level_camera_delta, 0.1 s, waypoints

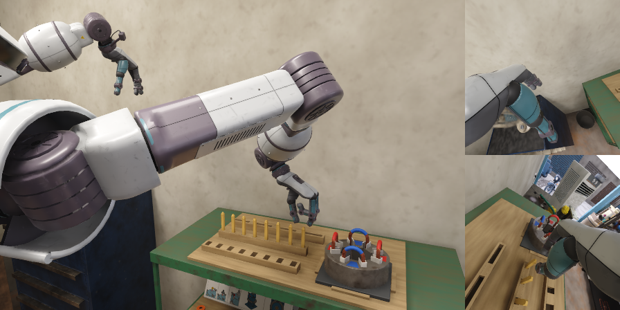R 228 437 993, 0 100 1, 81 0 -58, 12, tips 21 35 153, 23 82 155, 8 54 92. L -414 -10 1265, 0 100 0, -30 0 -95, 119, tips 21 14 152, 30 -130 154, 6 -130 154. Base. Camera 582, -1 20 98, 100 3 0

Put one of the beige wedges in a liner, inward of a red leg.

R502510502500500500497t500503500i500496500m500500500 L500500499500500500500 B500500500
